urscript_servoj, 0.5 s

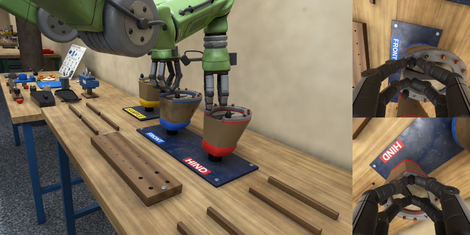R joints -17 1 48 59 126 132 95, 539 -83 164, 9 -7 -99, 62 79 0, 6, tips 18 -10 145, 18 12 146, -18 4 143, -18 -4 143. L joints -6 -4 51 61 58 -137 -112, 522 126 164, 2 -11 -99, 99 15 0, 12, tips 20 14 146, 18 -13 146, -18 -7 144, -18 7 144. Torso joints 818. Base. Camera 58 -527 346, 58 74 -33, 80 -60 6
servoj([-0.2951, 0.0106, 0.8464, 1.0329, 2.2058, 2.2979, 1.6655]) # right
rq_move(243) # right
set_thumb([0.018, -0.010, 0.145]) # right
set_index([0.018, 0.012, 0.146]) # right
set_middle([-0.018, 0.004, 0.143]) # right
set_ring([-0.018, -0.004, 0.143]) # right
servoj([-0.1007, -0.0645, 0.8967, 1.0697, 1.0139, -2.3856, -1.9566]) # left
rq_move(231) # left
set_thumb([0.020, 0.014, 0.146]) # left
set_index([0.018, -0.013, 0.146]) # left
set_middle([-0.018, -0.007, 0.144]) # left
set_ring([-0.018, 0.007, 0.144]) # left
set_torso([0.818])
set_base([0.000, 0.000, 0.0000])

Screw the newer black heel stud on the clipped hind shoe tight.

servoj([-0.2987, 0.0537, 0.7878, 1.0563, 2.1116, 2.4041, 2.0748]) # right
rq_move(255) # right
set_thumb([0.018, 0.021, 0.124]) # right
set_index([0.018, -0.034, 0.111]) # right
set_middle([-0.018, -0.034, 0.113]) # right
set_ring([-0.018, 0.033, 0.113]) # right
servoj([-0.1124, -0.0882, 0.9640, 1.0493, 1.0118, -2.4077, -1.7958]) # left
rq_move(135) # left
set_thumb([0.018, 0.038, 0.146]) # left
set_index([0.018, -0.038, 0.146]) # left
set_middle([-0.018, -0.037, 0.146]) # left
set_ring([-0.018, 0.037, 0.146]) # left
